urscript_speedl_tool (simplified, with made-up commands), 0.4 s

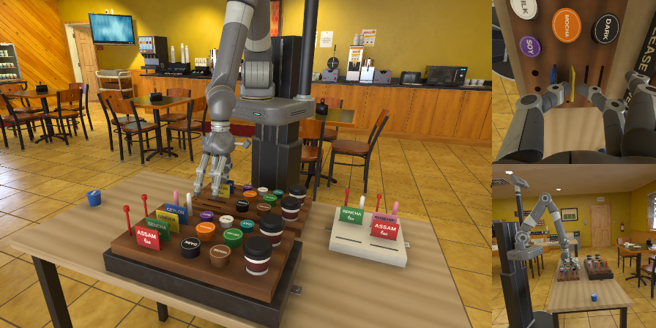R -81 397 866, -1 99 -10, -36 -10 -93, 10, tips 0 -18 176, 30 99 174, 0 15 178, -30 99 174. Base. Camera 478, 0 36 93, 100 -1 0

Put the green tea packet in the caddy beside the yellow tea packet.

speedl(in_tool([0.002, 0.003, -0.042, 0.00, 0.00, 0.00]), a=5)
rq_move(230)
set_thumb([0.000, -0.004, 0.000])
set_index([0.000, 0.034, -0.025])
set_middle([0.000, 0.004, 0.000])
set_ring([0.000, 0.035, -0.026])
set_base([0.000, 0.000, 0.000])
